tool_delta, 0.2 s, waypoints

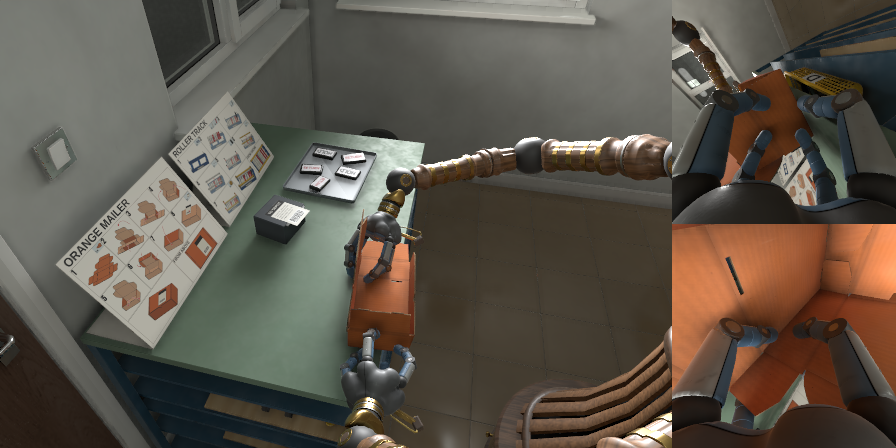R 53 930 825, -41 56 -72, -75 -65 -8, 38, tips 0 -25 176, 31 0 179, 0 32 179, -32 2 179. L 85 919 576, 21 36 91, 25 88 -40, 63, tips 0 40 179, 40 0 179, -2 -43 180, -39 0 179. Base. Camera 1783, -1 67 74, 100 2 0

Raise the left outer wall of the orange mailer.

R498496505500511501507t500493502i500500500m500499500r501499500 L506493482498495484498t500499500i500500500m502502500r500500500 B500500500
